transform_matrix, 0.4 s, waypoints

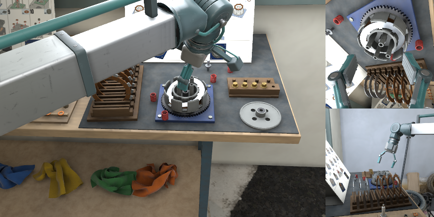R 636 -520 122, 37 15 -92, -86 43 -28, 77. Base. Camera -12 -528 581, 74 10 -66, 9 -99 -5
matrix: -0.352 -0.861 0.367 0.636 -0.892 0.427 0.147 -0.520 -0.283 -0.276 -0.918 0.122; gripper: 0.077
base: 0.000 0.000 0.000

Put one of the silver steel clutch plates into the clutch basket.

matrix: -0.598 -0.790 0.136 0.655 -0.792 0.609 0.054 -0.510 -0.125 -0.075 -0.989 0.122
